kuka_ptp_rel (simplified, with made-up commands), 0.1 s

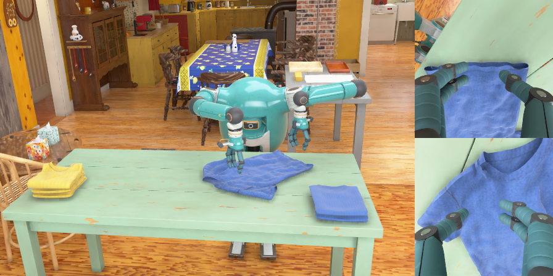R joints 128 33 -80 52 98 -94 -165, 644 -35 871, 1 0 -100, -85 -53 0, 47, tips 0 -33 146, 12 32 147, -12 32 146. L joints 124 97 -78 139 -72 86 110, 360 247 866, -1 1 -100, 77 64 0, 47, tips 0 33 146, 12 -32 147, -12 -32 147. Torso joints 325. Base. Camera 2356 140 1661, -92 -16 -35, -15 99 -4

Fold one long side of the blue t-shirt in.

R: PTP_REL {A1 -0.08, A2 -0.08, A3 -0.01, A4 -0.38, A5 0.01, A6 0.03, A7 -0.32}
R: GRIP(47.7)
L: PTP_REL {A1 -0.01, A2 -0.32, A3 -0.04, A4 -0.22, A5 -0.04, A6 0.06, A7 0.09}
L: GRIP(47.6)
SET_base({forward 1.8, left -1.2, turn_left 0.00})
